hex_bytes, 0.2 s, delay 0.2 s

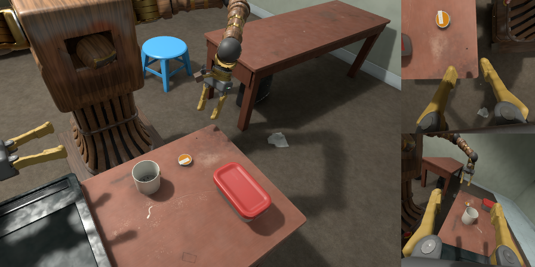R -313 435 383, 79 7 61, 61 -17 -77, 100. L 53 562 649, -25 92 -29, -69 4 72, 49. Camera 660, 3 72 69, 100 -5 0

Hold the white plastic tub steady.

7908078AA6DD7A986F00089F7E38F97D167F8AC930
